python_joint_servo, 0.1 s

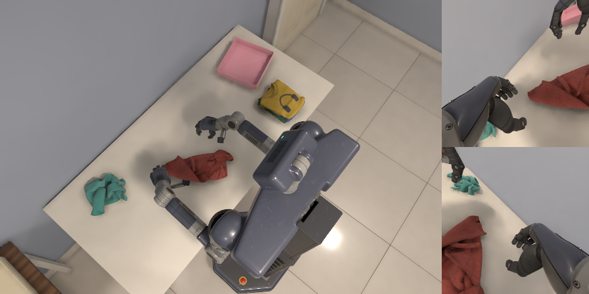R joints 42 11 -45 91 26 -57 -19, 520 -154 183, 10 13 -99, 93 33 14, 37, tips 15 21 125, 21 73 126, 4 72 125, -12 73 121, -28 75 109. L joints 31 8 -30 93 29 -61 -29, 504 137 186, 9 -14 -99, -89 43 -15, 57, tips 15 -11 124, 21 -83 125, 4 -83 125, -13 -84 121, -28 -85 109. Torso joints 761. Base. Camera -15 397 1747, 25 -32 -91, -76 -65 2
right.servo_j([0.734, 0.197, -0.779, 1.592, 0.457, -1.003, -0.331])
right.gripper.move(0.037)
right.move_thumb(0.015, 0.021, 0.125)
right.move_index(0.021, 0.073, 0.126)
right.move_middle(0.004, 0.072, 0.125)
right.move_ring(-0.012, 0.073, 0.121)
right.move_little(-0.028, 0.075, 0.109)
left.servo_j([0.534, 0.135, -0.526, 1.625, 0.506, -1.064, -0.506])
left.gripper.move(0.057)
left.move_thumb(0.015, -0.011, 0.124)
left.move_index(0.021, -0.083, 0.125)
left.move_middle(0.004, -0.083, 0.125)
left.move_ring(-0.013, -0.084, 0.121)
left.move_little(-0.028, -0.085, 0.109)
torso.move(0.761)
base.move(0.000, 0.000, 0.000)

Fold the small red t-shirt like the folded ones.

right.servo_j([0.735, 0.196, -0.779, 1.588, 0.458, -0.999, -0.335])
right.move_little(-0.027, 0.075, 0.109)
left.servo_j([0.534, 0.134, -0.526, 1.623, 0.506, -1.061, -0.508])
left.move_thumb(0.015, -0.010, 0.124)
